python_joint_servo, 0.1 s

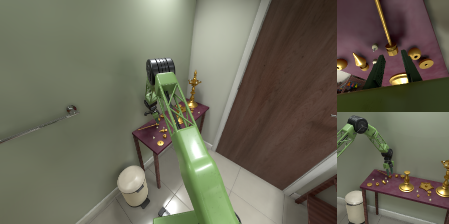R joints -13 53 91 -19 38 -75, 930 155 744, 4 -20 -98, 97 23 -1, 41. Torso joints 566. Base. Head -9 35. Camera 27 182 1504, 81 -12 -58, -15 -99 0
arm.servo_j([-0.231, 0.922, 1.596, -0.337, 0.658, -1.302])
arm.gripper.move(0.041)
torso.move(0.566)
base.move(0.000, 0.000, 0.000)
head.move(-0.150, 0.619)

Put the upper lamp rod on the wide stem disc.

arm.servo_j([-0.230, 0.937, 1.598, -0.344, 0.642, -1.293])
head.move(-0.148, 0.620)
